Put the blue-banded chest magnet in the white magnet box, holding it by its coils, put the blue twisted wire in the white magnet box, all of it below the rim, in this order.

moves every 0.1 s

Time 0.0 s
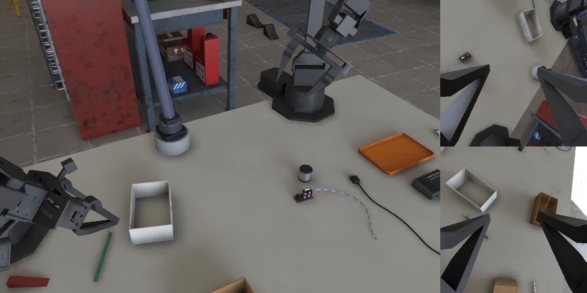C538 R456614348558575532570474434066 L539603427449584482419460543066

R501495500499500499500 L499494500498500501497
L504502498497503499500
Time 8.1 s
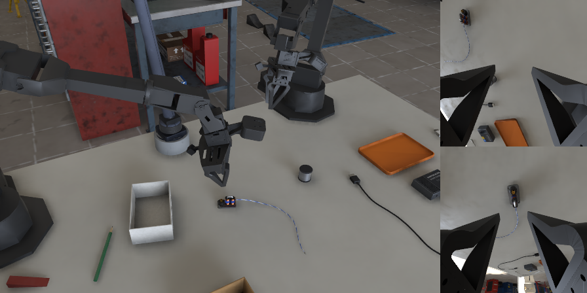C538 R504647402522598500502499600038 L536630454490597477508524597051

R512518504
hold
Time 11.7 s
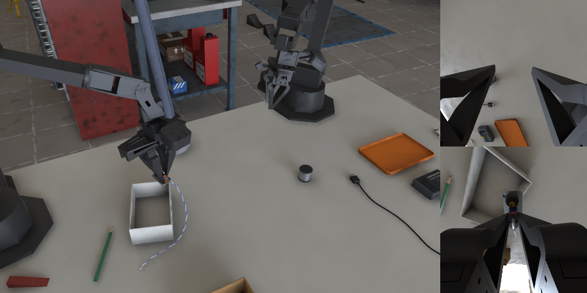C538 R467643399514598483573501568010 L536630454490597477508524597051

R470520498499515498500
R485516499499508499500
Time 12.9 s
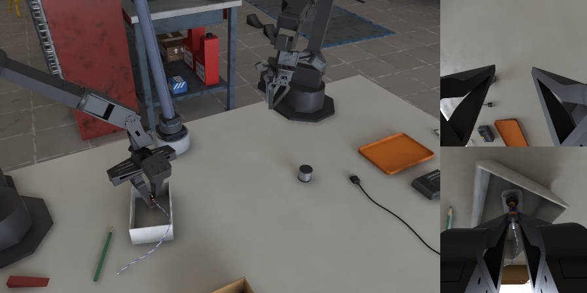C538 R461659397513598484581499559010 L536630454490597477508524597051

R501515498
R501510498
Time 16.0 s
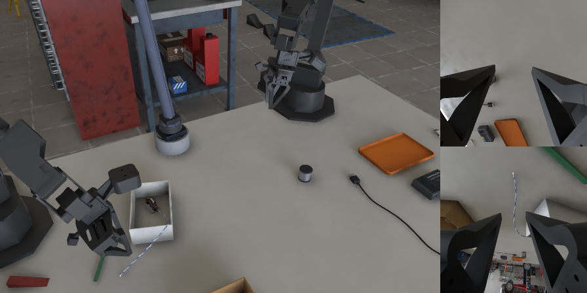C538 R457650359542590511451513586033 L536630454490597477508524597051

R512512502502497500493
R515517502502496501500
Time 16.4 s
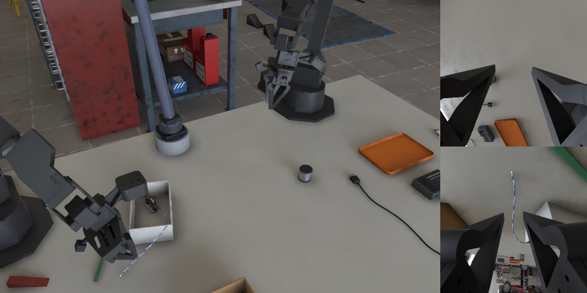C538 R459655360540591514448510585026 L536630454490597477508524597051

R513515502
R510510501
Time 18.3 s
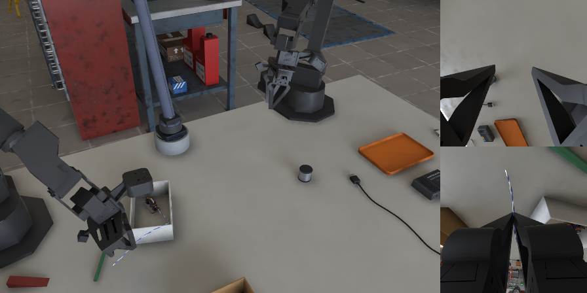C538 R458653363537593508460508591000 L536630454490597477508524597051

R468478526493533510500
R474481529493534511500
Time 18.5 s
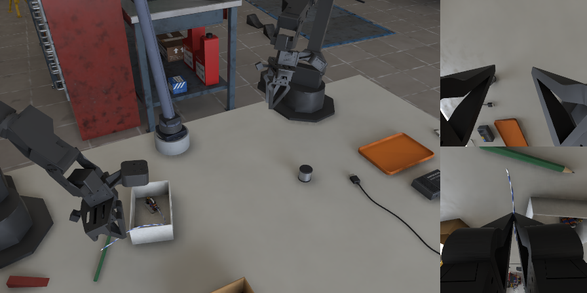C538 R453650367531595499479508597000 L536630454490597477508524597051

R479483530494535511500
R484488532496535513500
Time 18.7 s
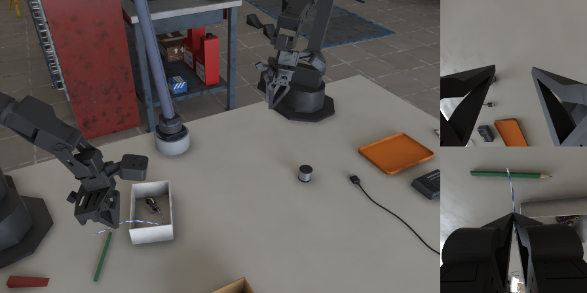C538 R448649371522597491499510600000 L536630454490597477508524597051

R491492532497535513500
R495497533499535514500
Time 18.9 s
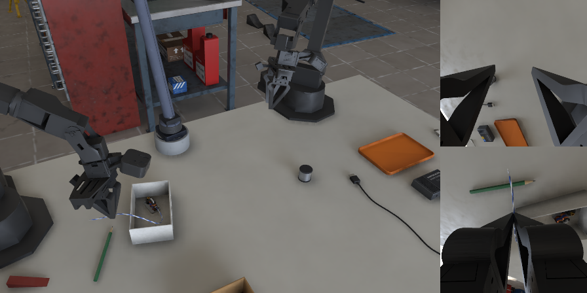C538 R446648376513598486518512598000 L536630454490597477508524597051

R499500533501536515500
R503499532503536514500
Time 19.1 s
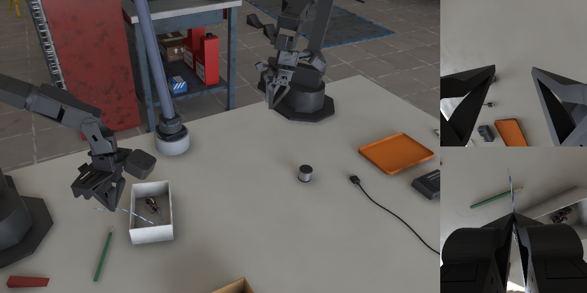C538 R444648381502599484537514592000 L536630454490597477508524597051

R508498530505537513500
R511498527506538513500
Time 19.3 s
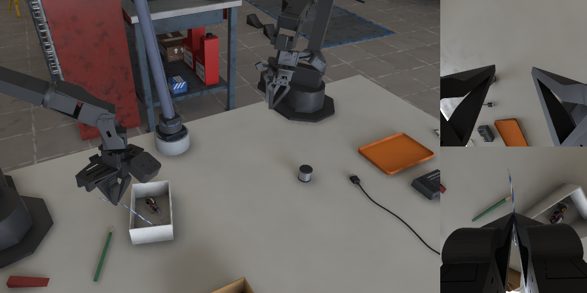C538 R445648386491599487554516583000 L536630454490597477508524597051

R514498524507539512500
R516499520508539511500
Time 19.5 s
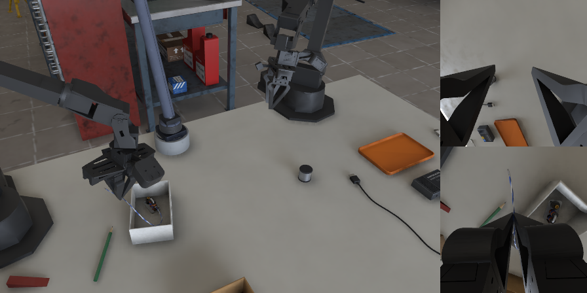C538 R446648390482598493569518571000 L536630454490597477508524597051

R519500516509539510500
R521501513510539509500
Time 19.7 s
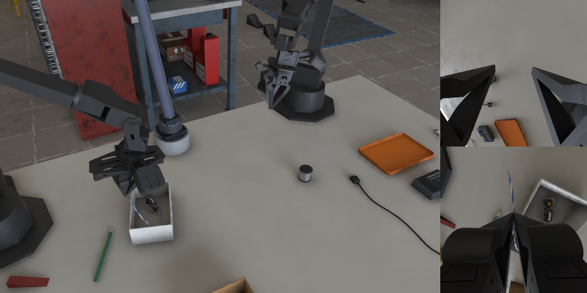C538 R448649393476597501581520555000 L536630454490597477508524597051

R521502510510537508500
R519502508509532506500
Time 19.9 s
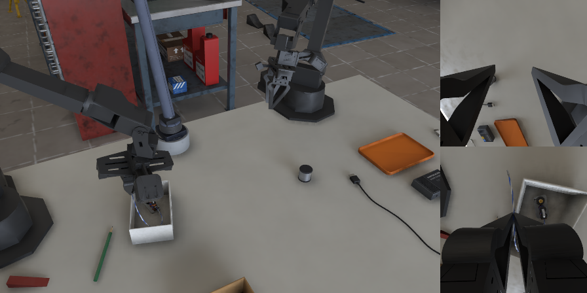C538 R451650394472595512590522539000 L536630454490597477508524597051

R516501506508525504500
R512499504505516502500
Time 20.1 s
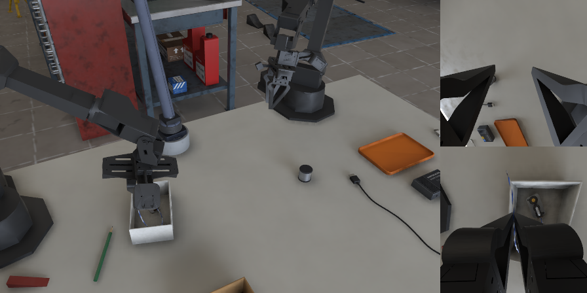C538 R453650395471594520594524525000 L536630454490597477508524597051

hold
hold
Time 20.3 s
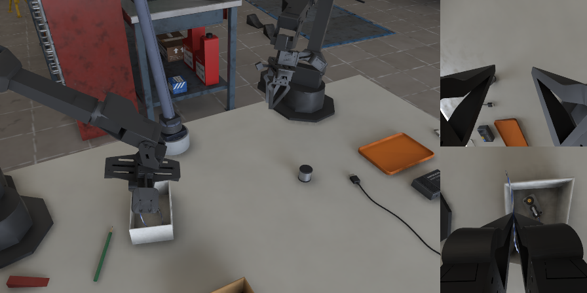C538 R454651396471593523595524520000 L536630454490597477508524597051

hold
R506501490501502501500
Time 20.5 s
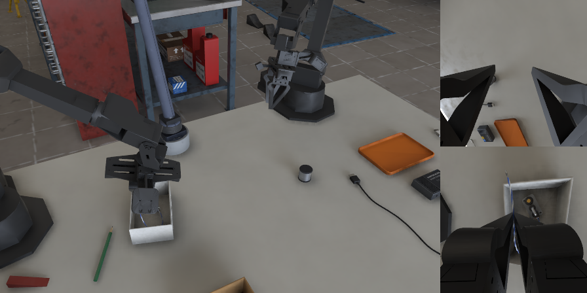C538 R454651396471593524595524520000 L536630454490597477508524597051

R508506481501502502500
R508518477501502502500
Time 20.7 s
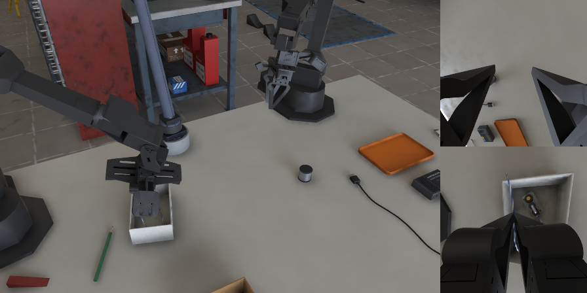C538 R455652394470592524595526519000 L536630454490597477508524597051

R506527480501502502500
R505531485
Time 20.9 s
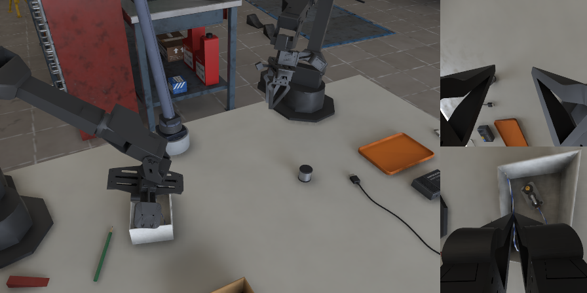C538 R456655391469592525594527518000 L536630454490597477508524597051

R504528488500501500500
R503519485
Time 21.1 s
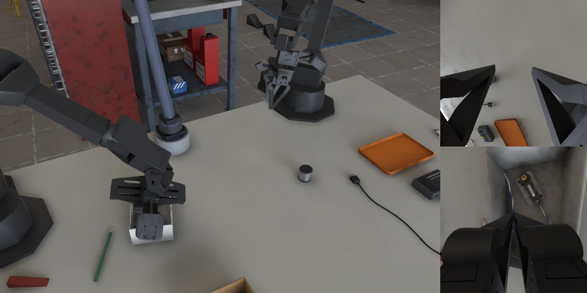C538 R456660389469591526595528518000 L536630454490597477508524597051

R504508483
R504502485500500499500
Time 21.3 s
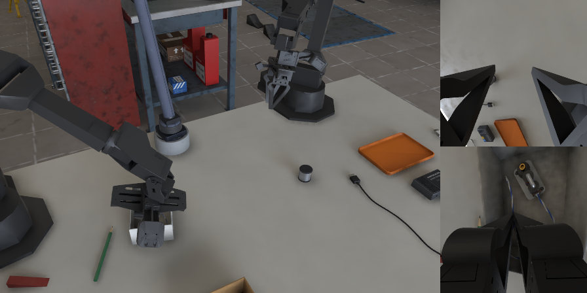C538 R456662387468591526594528518000 L536630454490597477508524597051

R504499491499500499513
R503497501499499502500
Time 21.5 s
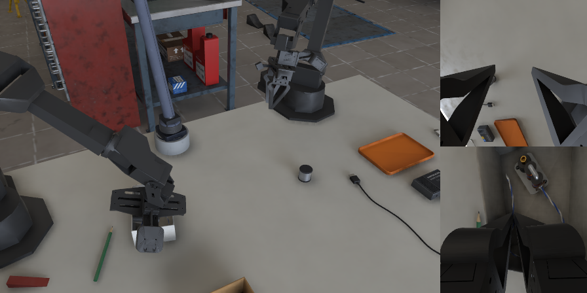C538 R456663385468591526594528517006 L536630454490597477508524597051

R502496510498499506500
R500496515497499509500
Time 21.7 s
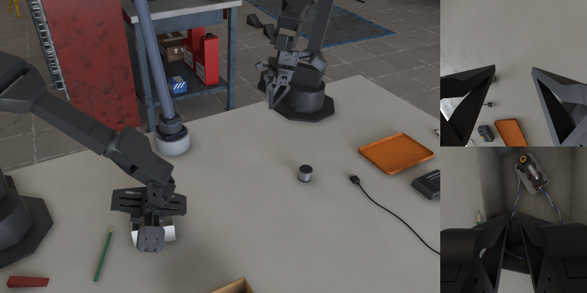C538 R456663386466591525594531517013 L536630454490597477508524597051

R499497516497498511500
R498497512497498511500
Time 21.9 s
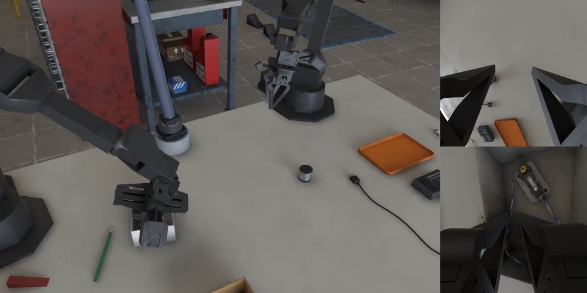C538 R456663388460589523591536517013 L536630454490597477508524597051

R497497507497498511500
R498497503497499508500
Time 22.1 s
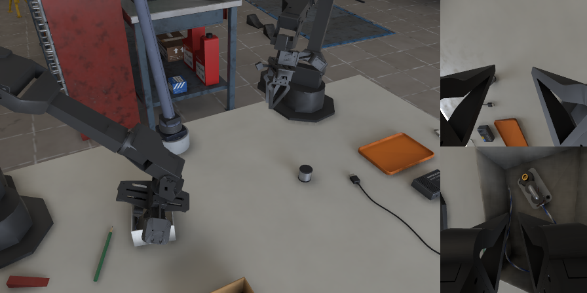C538 R455663390454586521589543518013 L536630454490597477508524597051

hold
hold
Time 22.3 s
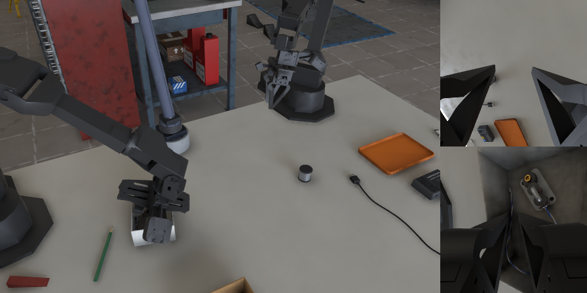C538 R454663390451585520587547517013 L536630454490597477508524597051

hold
R505485500500500498500
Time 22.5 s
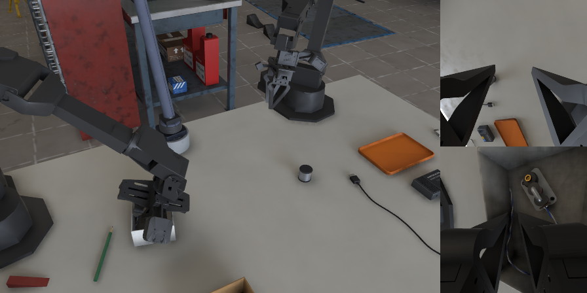C538 R454663390450584520587547517013 L536630454490597477508524597051

R507472500500500496500
R508459500500500495500
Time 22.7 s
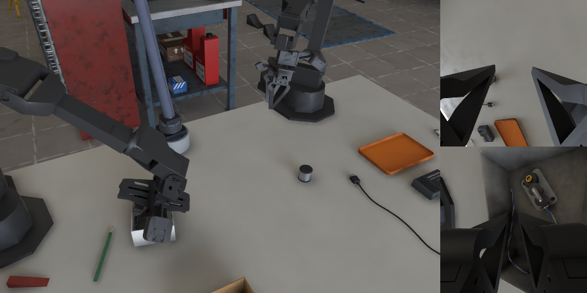C538 R454662390449584520586548517013 L536630454490597477508524597051

R508448499499500492505
R502444499497501482500
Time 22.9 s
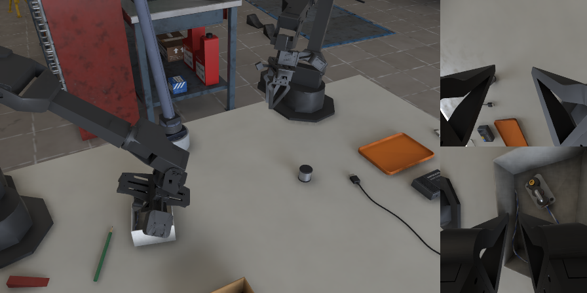C538 R454656390450584520587547518016 L536630454490597477508524597051

R493444500495502472513
R478446499494502464500
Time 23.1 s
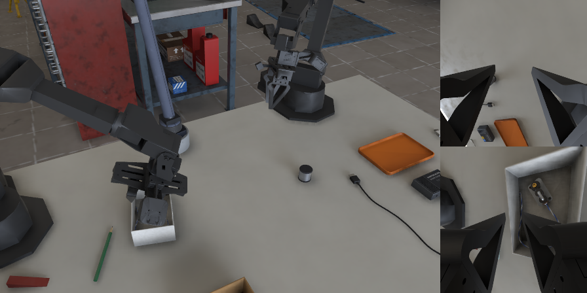C538 R454649389459589519591538516027 L536630454490597477508524597051

R463448498493502461515
R449451496493502463500
